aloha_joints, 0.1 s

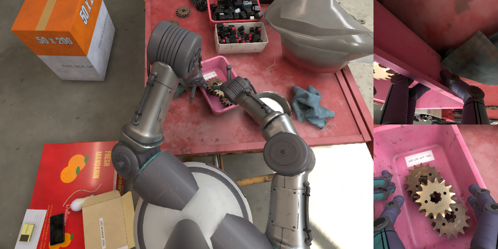R joints 103 -24 57 54 -81 -35 123, 409 191 628, 46 43 -78, 76 -64 9, 74, tips 0 -43 96, 8 42 97, -8 42 97. L joints 135 8 -13 114 -40 8 -44, 376 273 590, 44 7 -90, -30 95 -7, 2, tips 0 10 95, 8 -10 97, -8 3 93. Torso joints 13. Camera 23 37 1227, 28 24 -93, 65 -76 0
[2.349, 0.142, -0.221, 1.990, -0.702, 0.145, -0.770, 0.02, 0.000, 0.010, 0.095, 0.008, -0.010, 0.097, -0.008, 0.003, 0.093, 1.803, -0.412, 0.991, 0.940, -1.421, -0.606, 2.139, 0.89, 0.000, -0.043, 0.096, 0.008, 0.042, 0.097, -0.008, 0.042, 0.097, 0.013]

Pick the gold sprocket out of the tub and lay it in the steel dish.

[2.349, 0.142, -0.221, 1.989, -0.705, 0.147, -0.771, 0.00, 0.000, -0.007, 0.086, 0.008, 0.011, 0.087, -0.008, 0.007, 0.091, 1.628, -0.407, 1.152, 0.821, -1.608, -0.696, 2.052, 0.88, 0.000, -0.043, 0.096, 0.008, 0.042, 0.096, -0.008, 0.042, 0.096, 0.014]
